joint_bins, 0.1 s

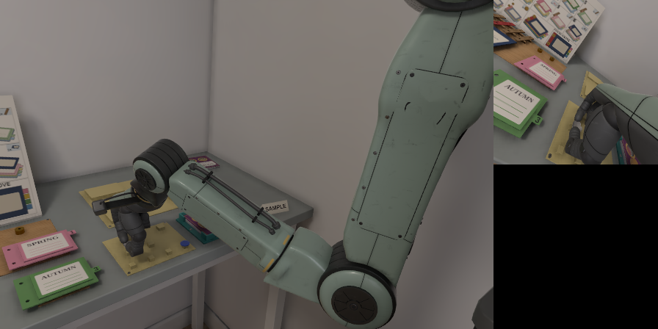R joints -31 -3 117 -19 -81 29, 504 195 17, 3 0 -100, 100 -2 3, 5, tips 22 37 128, 24 71 130, 8 52 83, -13 49 73. Torso joints 685. Base. Camera -110 393 461, 72 -58 -37, -60 -80 8

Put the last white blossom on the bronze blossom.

136 125 133 135 129 120 6 128 128 128 128 128 128 128 128 128 128 128 128 128 128 128 128
